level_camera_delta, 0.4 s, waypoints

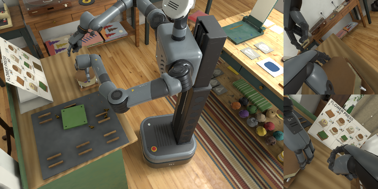R -407 891 1064, 0 100 -1, -92 -1 -40, 0, tips 35 77 94, 30 110 120, 6 40 65, -13 37 60. L -358 969 940, -4 100 -2, 47 0 -88, 96, tips 17 20 118, 30 -111 121, 6 -111 123, -18 -110 119. Base. Camera 1046, 0 78 62, 100 0 0

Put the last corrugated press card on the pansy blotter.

R500500500t500500500i501501500m500500501r500500500 L499520500500500500500t500498501i500503501m500502501r500501500 B500500500
